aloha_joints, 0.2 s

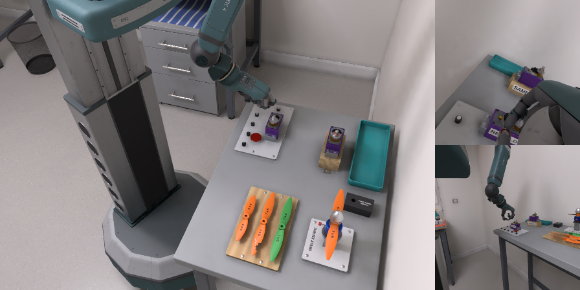R joints -32 72 132 -67 24, 351 215 78, -2 28 -96, 97 23 5, 4, tips 18 33 107, 18 59 108, 6 44 65. Torso joints 905. Base. Camera 869 -433 844, -49 45 -75, 72 69 -6
[-0.559, 1.262, 2.308, -1.171, 0.418, 0.04, 0.018, 0.033, 0.107, 0.018, 0.059, 0.108, 0.006, 0.044, 0.065, 0.905, 0.000, 0.000, 0.000]

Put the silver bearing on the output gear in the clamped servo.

[-0.505, 1.222, 2.265, -1.088, 0.420, 0.00, 0.018, 0.038, 0.104, 0.019, 0.053, 0.106, 0.006, 0.044, 0.064, 0.905, 0.000, 0.000, 0.000]
